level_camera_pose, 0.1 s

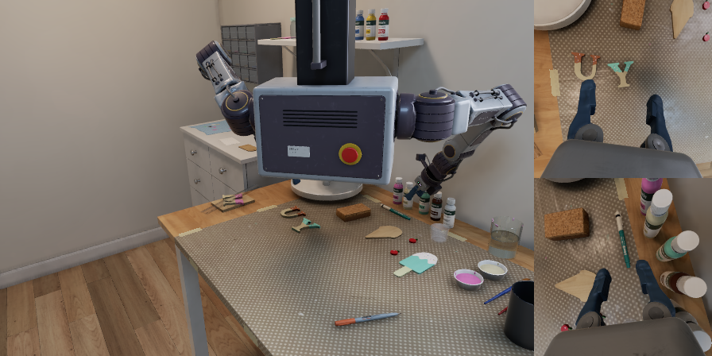R 474 585 1283, -30 80 52, 87 0 50, 36. L 56 498 1284, 42 90 12, 28 0 -96, 72. Base. Camera 694, -2 36 93, 100 5 0
R619646571470580552587500550036 L514624571542590512528500404072 B500500500

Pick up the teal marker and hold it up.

R618646571471580552587500549036
